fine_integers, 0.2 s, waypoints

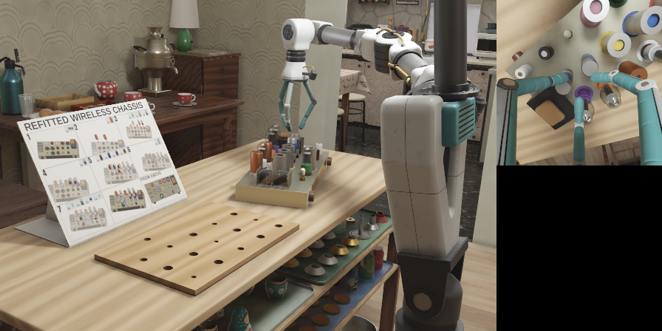R 633 -611 161, -1 0 -100, 76 65 -1, 39, tips 0 -26 200, 23 13 200, -22 13 199. Base. Camera -224 994 548, 52 -81 -28, -84 -54 3
63345,-61053,16118,-13095,-28521,95,3891,0,-2581,19962,2258,1332,19991,-2218,1266,19908,0,0,0

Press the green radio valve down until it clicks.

63389,-61079,15915,-13096,-28508,111,3882,0,-2517,19944,2211,1290,19944,-2179,1269,19900,-23,45,1
